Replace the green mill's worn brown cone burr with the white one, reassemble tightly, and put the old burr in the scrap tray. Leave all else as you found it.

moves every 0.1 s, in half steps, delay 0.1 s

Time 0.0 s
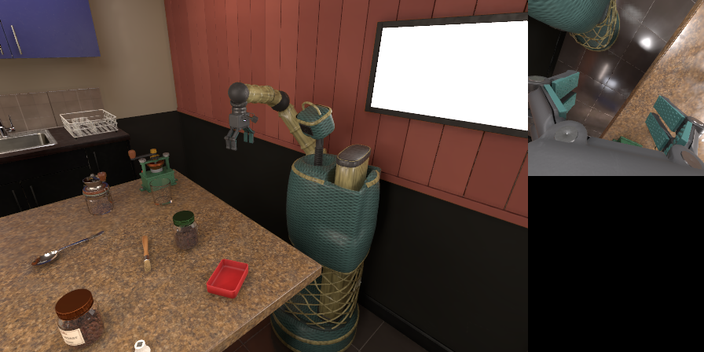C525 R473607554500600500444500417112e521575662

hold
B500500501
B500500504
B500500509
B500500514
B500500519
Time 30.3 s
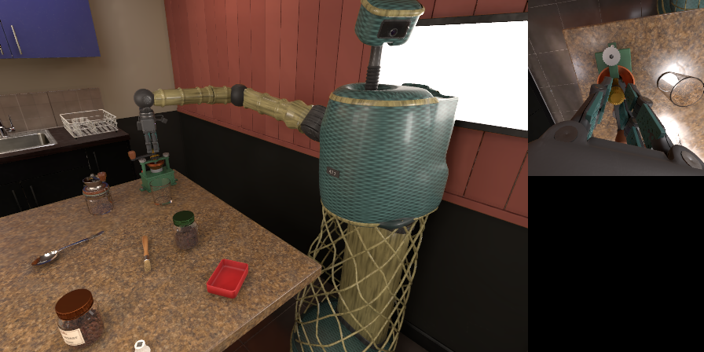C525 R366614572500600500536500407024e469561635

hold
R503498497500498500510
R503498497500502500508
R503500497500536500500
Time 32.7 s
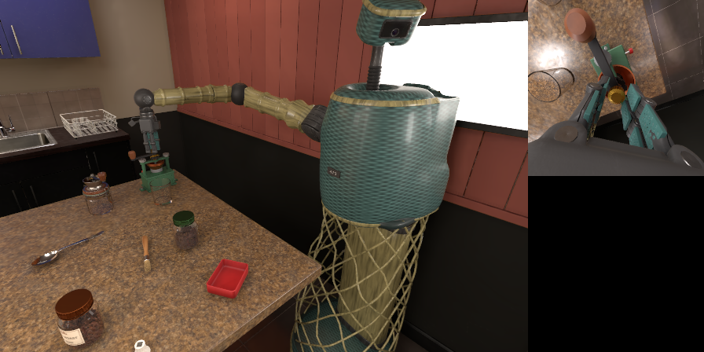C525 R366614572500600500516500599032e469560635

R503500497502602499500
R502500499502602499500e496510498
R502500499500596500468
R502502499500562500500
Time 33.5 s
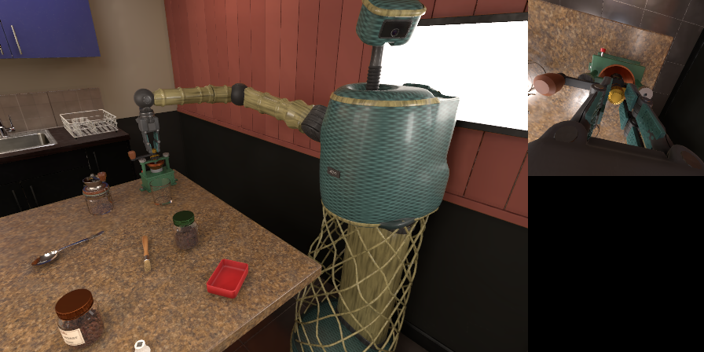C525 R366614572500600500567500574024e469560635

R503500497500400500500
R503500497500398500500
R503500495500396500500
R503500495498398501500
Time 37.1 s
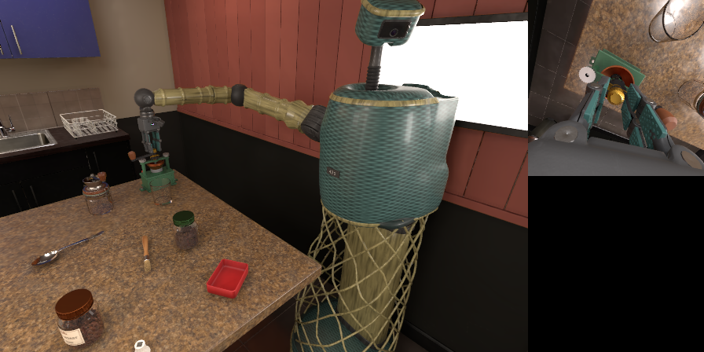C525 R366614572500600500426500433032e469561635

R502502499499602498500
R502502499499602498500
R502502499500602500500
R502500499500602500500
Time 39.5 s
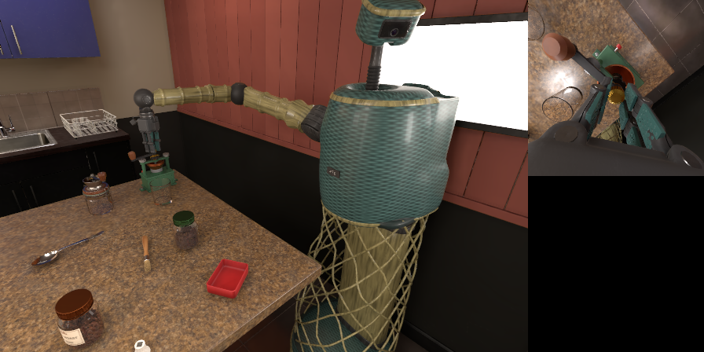C525 R366614572500600501518499598024e469559634

R502498496498398501500
R502498496498398501500
R503498495498398501500e500516503
R503498495498398501500
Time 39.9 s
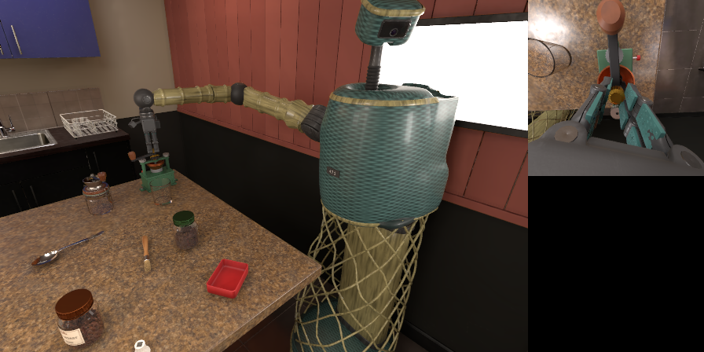C525 R366614572500600501445499583024e469560634

R503498495497398500500
R503498495497398500500
R503498495497398500500
R503498495497398500500
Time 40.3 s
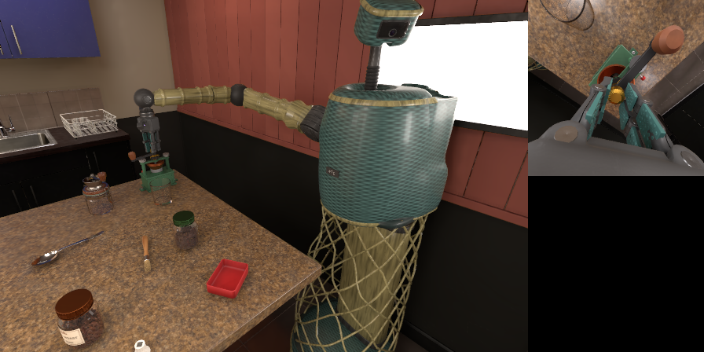C525 R366614573500600501402500522024e469561635

R503498495497398500500
R505498496500398500500
R505498496500398500500
R505498496500398500500
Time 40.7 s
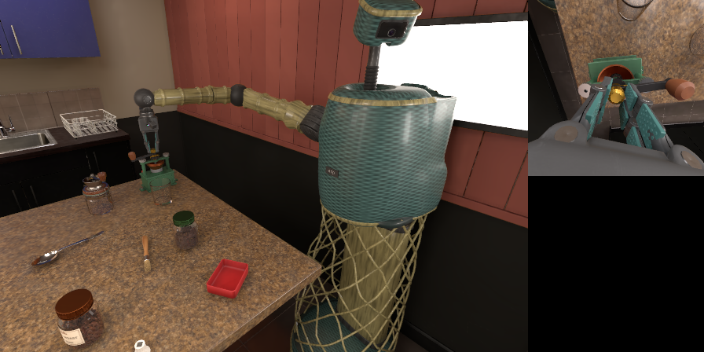C525 R365614573500600500414500449024e469561635

R505498496500398500500
R505498496500398500500
R506498498500398500500
R506498498500398500500
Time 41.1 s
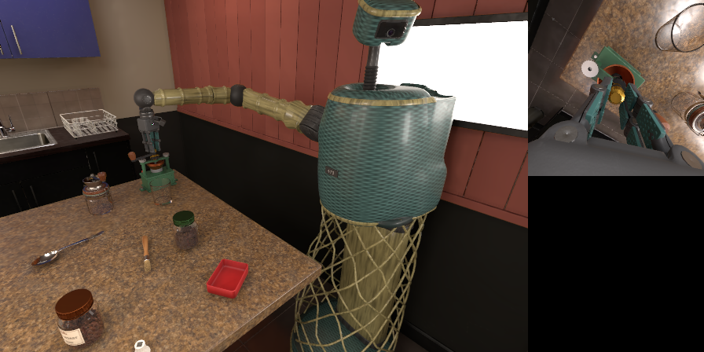C525 R365614572500600500473500404024e469561635

R504498499500398500500
R504498499500406500500
R504498499500440500500
hold
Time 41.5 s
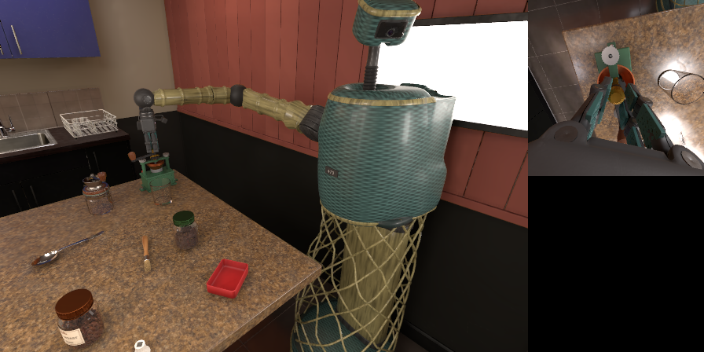C525 R365614572500600500536500407024e469561635

hold
R504498499500500500500
hold
R504498499499500498510
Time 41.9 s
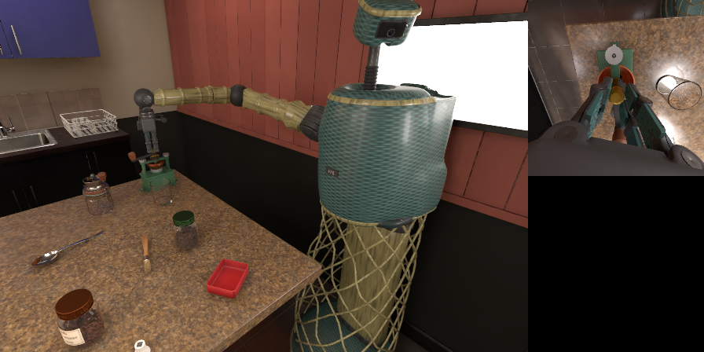C525 R365614572500600500537500407024e469561635

R504498499500500500508
R503498497500504500500
R503500497499536498500
R502502496499574498500
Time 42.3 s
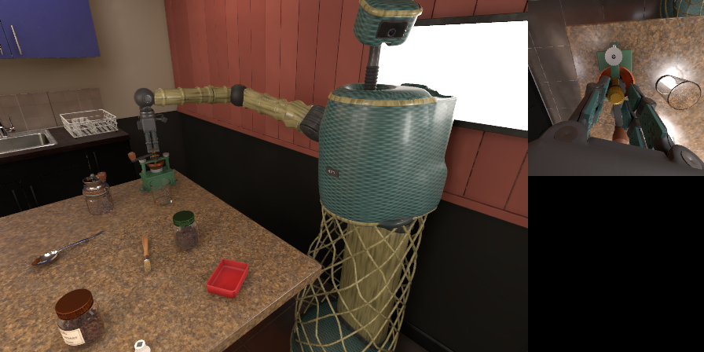C525 R366614572500600500528500404032e469561635

R502502499500596500500
R502502499500600500500e498512501
R502502499500602500500
R502504499500602500500
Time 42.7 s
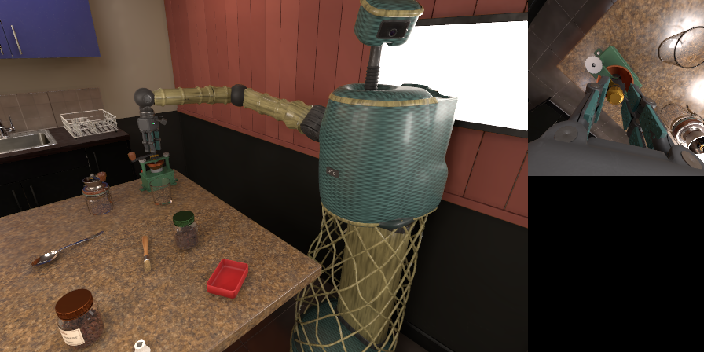C525 R366614572500600500457500410032e469561635

R502502499500602500500
R502502499499602498500
R500500500499602498500
R500500500500602500500
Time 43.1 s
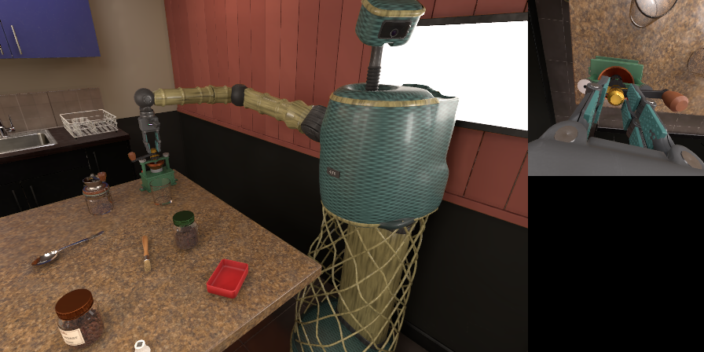C525 R366614572500600500406500465032e469561635

R500502500502602499500
R502502499502602499500
R502502499500602500500
R502502499500602500500
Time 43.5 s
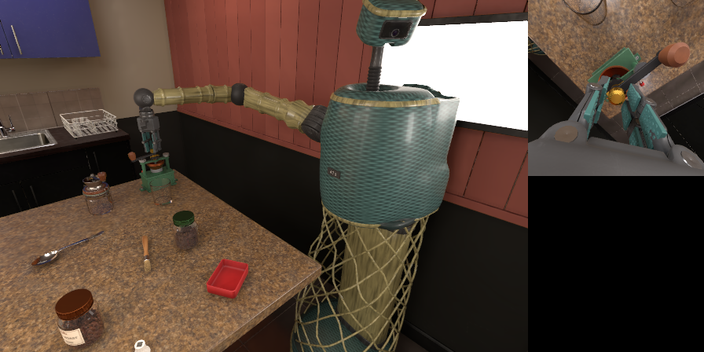C525 R366614572500600500408500539032e469560635

R500500500500602500500
R500500500500602500500
R502500499500602500500e498510501
R503500497500602500500
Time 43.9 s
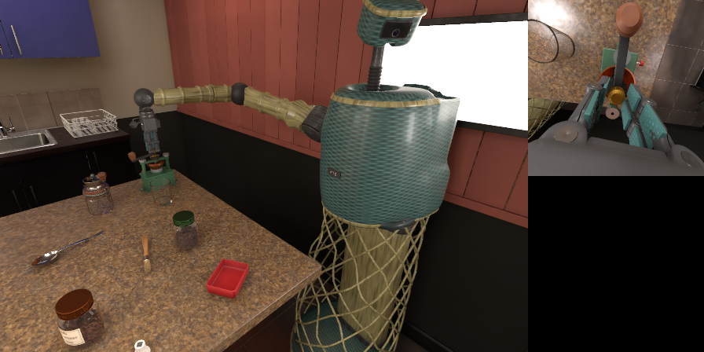C525 R366614572500600500461500592032e469560635

R502502499500602500500
R502500499500602500500
R502500499502600499500
R503500497502602499500
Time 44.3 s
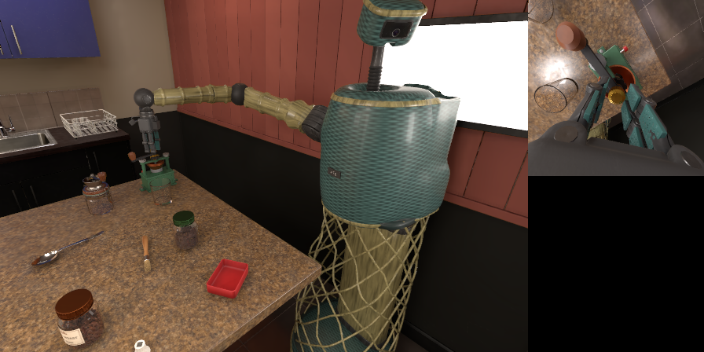C525 R365614572500600500535500594032e469560634

R503500497500602500500
R503500497500594500468
R503500497500562500500
R502500496500520500500
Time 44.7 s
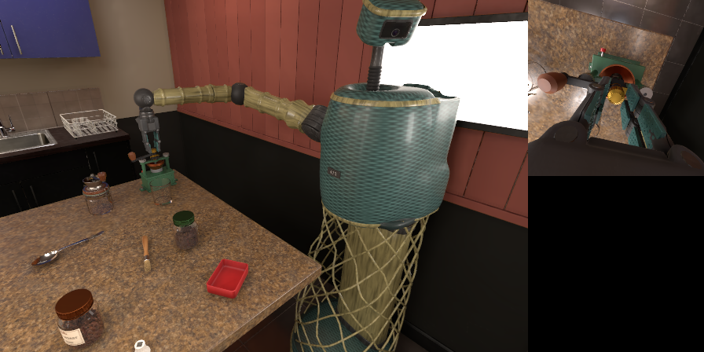C525 R366614572500600500584500555024e469560635

R502500496500466500500
R502500496500426500500
R502500496501406502500
R502500496498400501500
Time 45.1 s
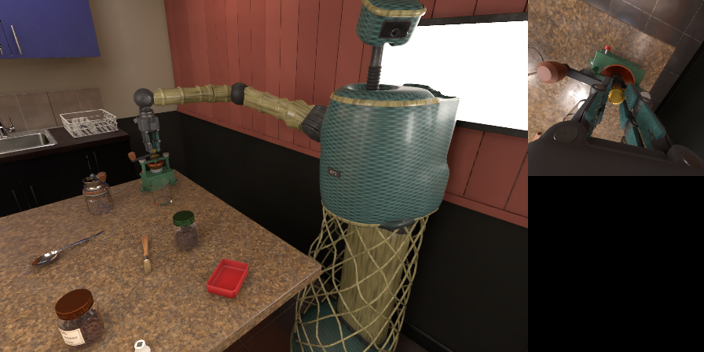C525 R366614572500600500553500585024e469560634

R502500496500396500500
R502500496498398501500
R502500496498398501500
R502500496498398501500
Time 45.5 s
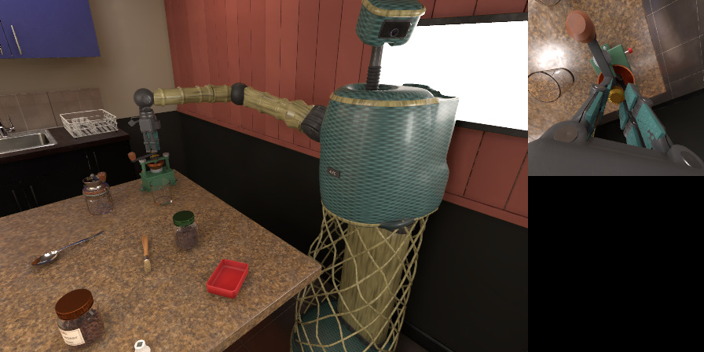C525 R366614572500600500480500598024e469560634

R503500495498398501500
R503500495498398501500
R503500495498398501500
R503500495498398501500e500514503
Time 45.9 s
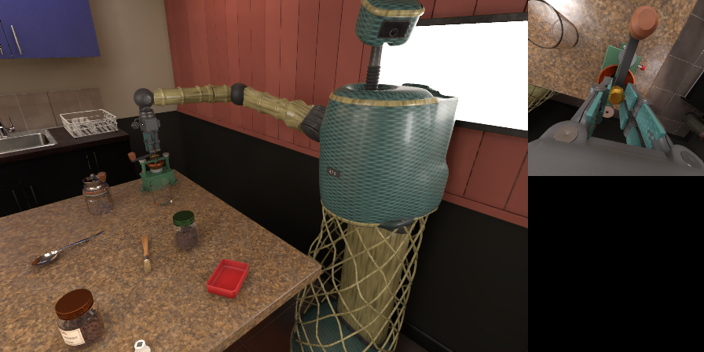C525 R366614573500600501418500557024e469560634

R503500495498398501500
R503500495498398501500
R503500495498398501500
R503500495500398500500
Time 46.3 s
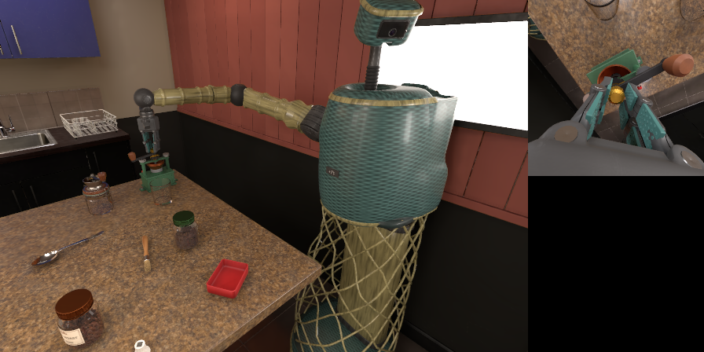C525 R365614573500600500401500484024e469561635

R503500495500398500500
R505498496497398500500
R505496496500398500500
R505496496500398500500
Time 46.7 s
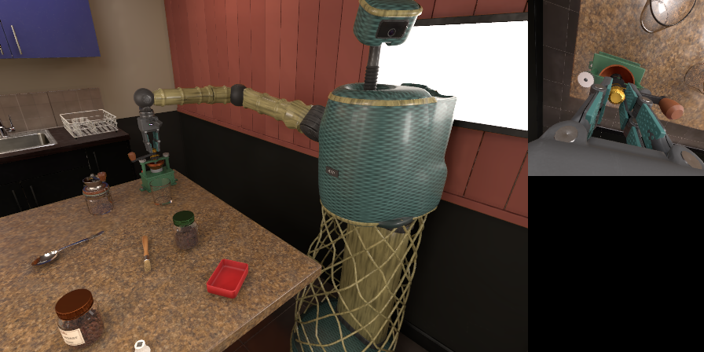C525 R366614572500600500440500420024e469561635

R503496497500398500500
R503496497500398500500
R502494496500398500500
R502494496500406500500
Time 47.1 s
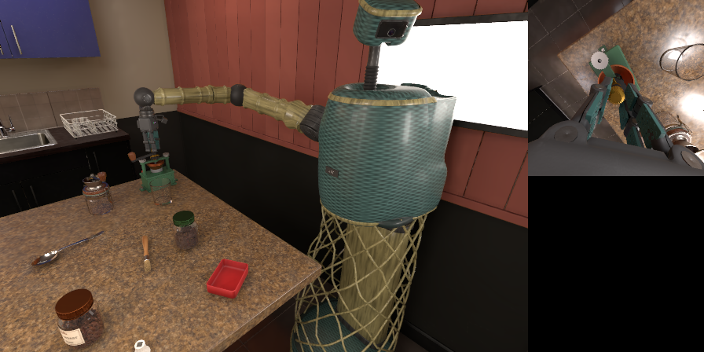C525 R366613573500600500511500401024e469561635

R502498496500440500500
R503500497
hold
R502500499500500500500
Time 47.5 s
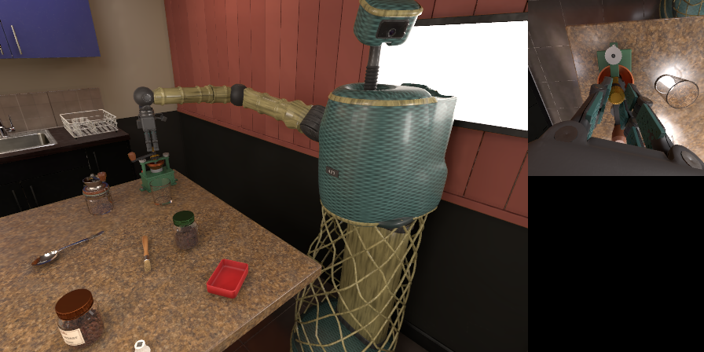C525 R366612572500600500537500407024e469561635

hold
R503498497
R511484494
R522472489500502500500
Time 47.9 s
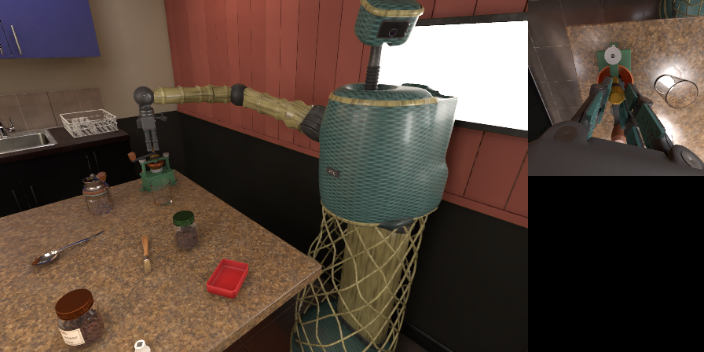C525 R366611572500600500537500407024e469560635

R546484478500516500500
R570504466500532500500
R585520459499550498500
R588530456499564498500
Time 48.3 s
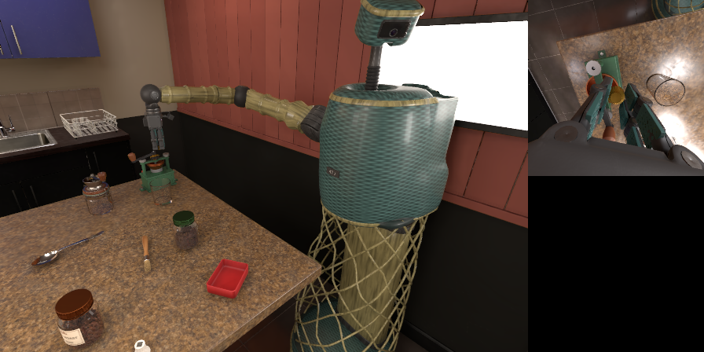C525 R380610566499600500515500401024e474565640

R584542457500572497500
R579552461500574497500
R564570468499574498500
R548586476499574498500
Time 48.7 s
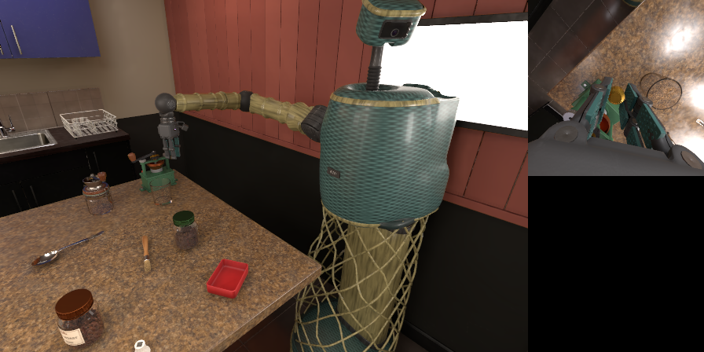C525 R396621558499600501463500407024e478573645

R527598489499574498500
R512602498499570498500
R503602503497558500500
R498596507498542501500
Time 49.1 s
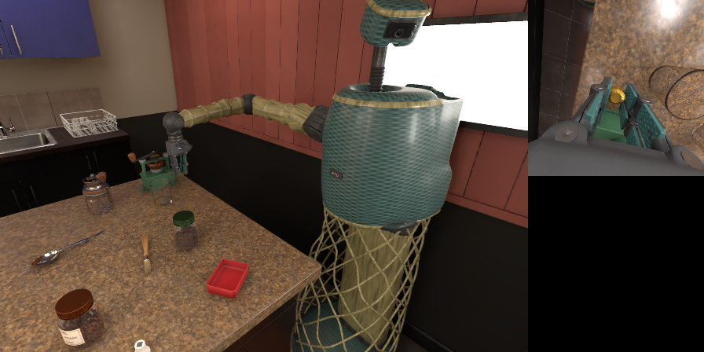C525 R401642555500600501423501437024e480577646

R496578508498522501500
R497562505
R500546500500500500500
R503530497
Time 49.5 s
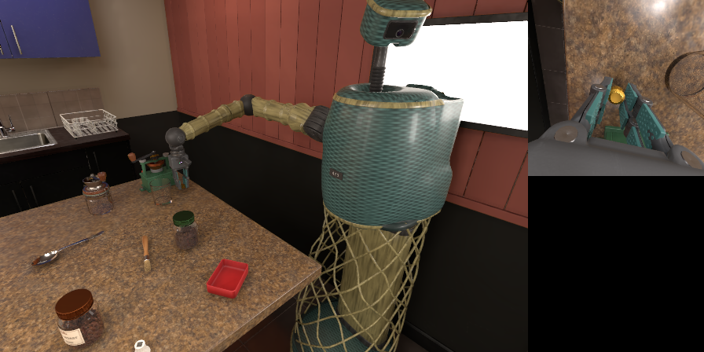C525 R400657557500600500417500445024e479577645

R505514496
hold
hold
hold
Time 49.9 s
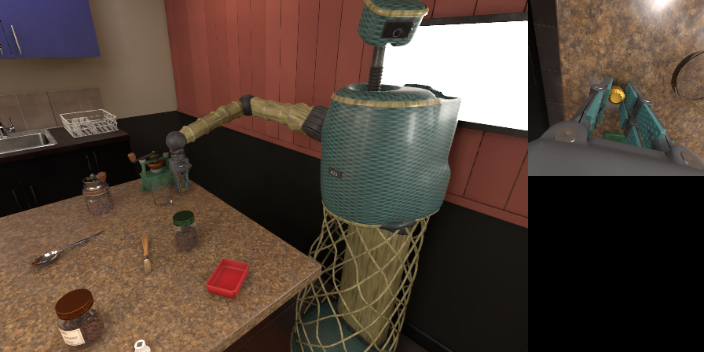C525 R400659557500600500417500445024e478577645

hold
hold
R502498496
R503498495
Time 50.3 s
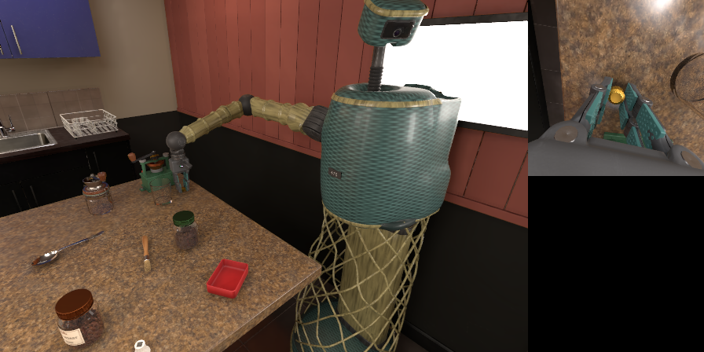C525 R400658556500600500417500444024e478577645

hold
hold
hold
hold
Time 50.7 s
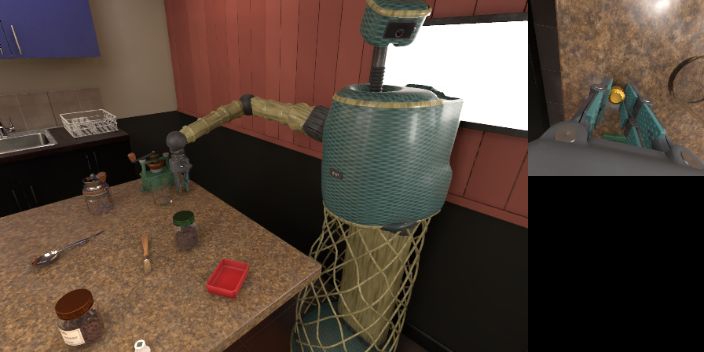C525 R401658555500600500417500444024e478577645

hold
R500504503
hold
R502500499
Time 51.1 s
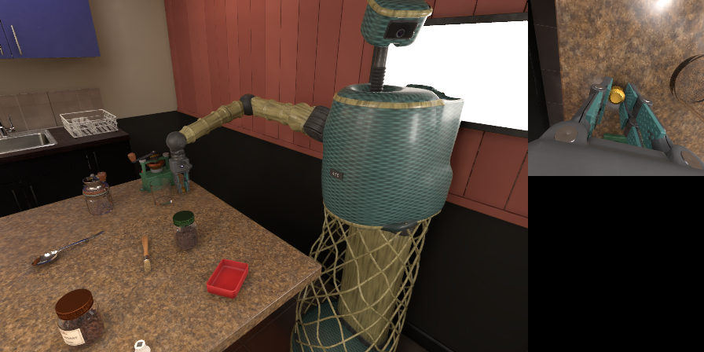C525 R400659556500600500417500444024e478577645

hold
hold
R502502496
R500504497
hold
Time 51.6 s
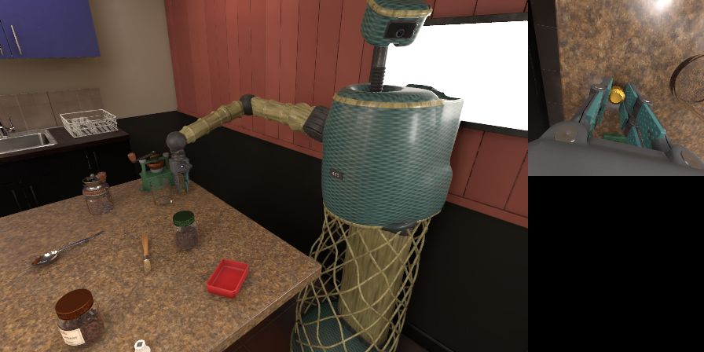C525 R400659556500600500417500444024e478577645

hold
R501500502
R500498500500500500513
hold
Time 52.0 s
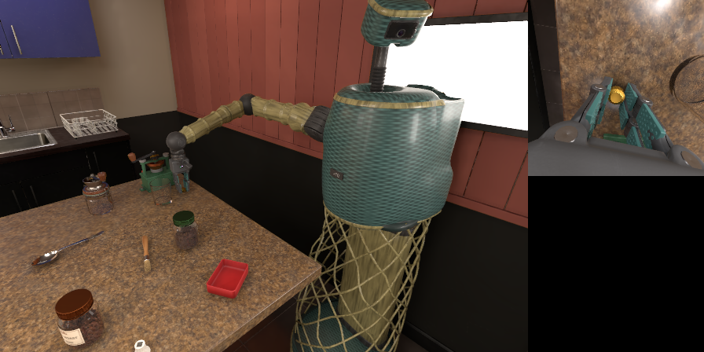C525 R400659556500600500417500444024e478577645

R502498499
hold
R503494497
R502476499
